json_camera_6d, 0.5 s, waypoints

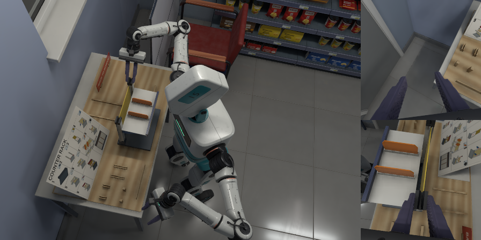R -269 -217 1703, -16 80 58, -98 -21 1, 25. L -149 437 1449, -52 55 66, -41 -83 37, 60. Base. Camera 1792, 7 -43 -90
{"right": {"position": [-0.269, -0.217, 1.703], "rotation": [-0.129, 0.566, -0.815, -0.979, -0.206, 0.012], "gripper": 0.025}, "left": {"position": [-0.149, 0.437, 1.449], "rotation": [-0.750, 0.084, -0.656, -0.414, -0.832, 0.368], "gripper": 0.060}, "base": [0.000, 0.000, 0.000]}

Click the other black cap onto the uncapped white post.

{"right": {"position": [-0.269, -0.212, 1.716], "rotation": [-0.129, 0.566, -0.815, -0.979, -0.206, 0.012], "gripper": 0.000}, "left": {"position": [-0.150, 0.437, 1.449], "rotation": [-0.750, 0.084, -0.656, -0.415, -0.832, 0.368], "gripper": 0.060}, "base": [0.000, 0.000, 0.000]}
